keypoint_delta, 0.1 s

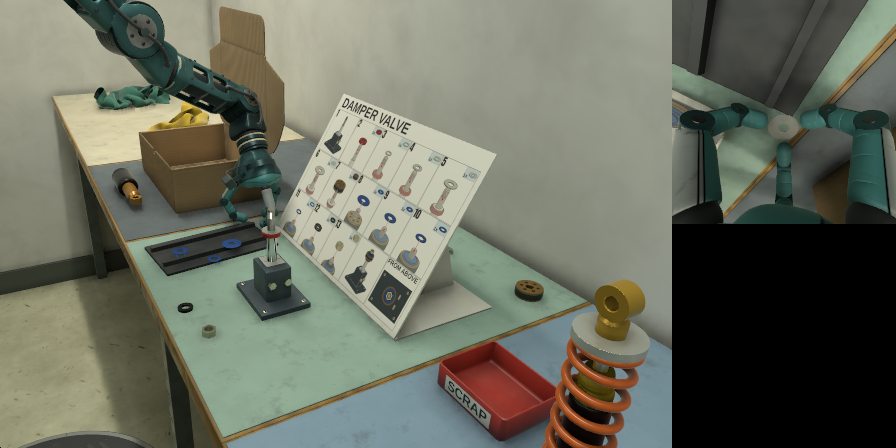R -149 503 1079, 0 100 1, -54 -1 84, 41, tips 0 -29 136, 25 14 136, -25 14 136. Base. Camera 501, 1 42 91, 100 -3 0

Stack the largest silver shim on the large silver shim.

R499501500t500502500i499500500m500500500
